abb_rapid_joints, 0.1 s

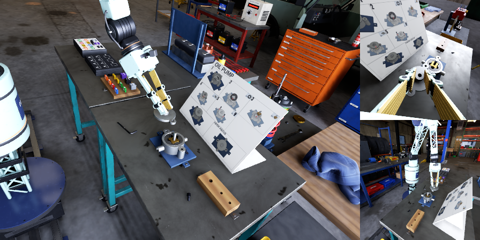R joints 29 34 131 49 -31 -17, 629 -479 123, 30 -61 -74, -90 -44 0, 29. Torso joints 157. Base. Camera 197 -1081 631, 53 60 -61, 81 -56 16
MoveAbsJ [28.7,34.4,130.6,48.9,-31.2,-17.2], vmax, fine, tool0;
g_MoveTo 29.0;
Set_torso [157.0];
Set_base [0.0,0.0,0.0];

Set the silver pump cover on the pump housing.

MoveAbsJ [32.4,33.4,128.3,50.3,-29.6,-21.2], vmax, fine, tool0;
g_MoveTo 0.0;
Set_base [0.0,0.2,0.0];
